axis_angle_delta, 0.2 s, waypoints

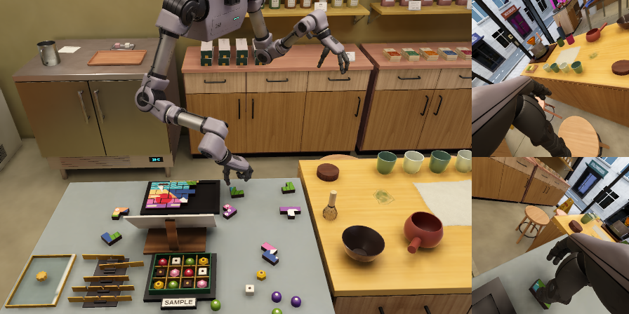R 338 -314 51, 0 0 -100, 48 88 0, 55, tips 15 12 125, 24 82 126, 5 82 125, -11 41 65, -27 38 60. L 419 321 311, 0 0 -100, -100 0 0, 96, tips 15 12 123, 26 -105 124, 5 -106 125, -16 -106 122, -40 -102 103. Base. Camera 995 -1250 953, -47 67 -57, 82 57 -1

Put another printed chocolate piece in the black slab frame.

right position: 0.8 -1.1 0.0; rotation: 0.00 0.00 -1.00 6.8; gripper: 5.5; thumb: 0.0 0.0 0.0; index: 0.0 -0.1 0.0; middle: 0.0 -0.1 0.0; ring: 0.0 0.0 0.0; little: 0.0 0.0 0.0
left position: 0.0 0.0 0.0
base: 0.0 0.0 0.0
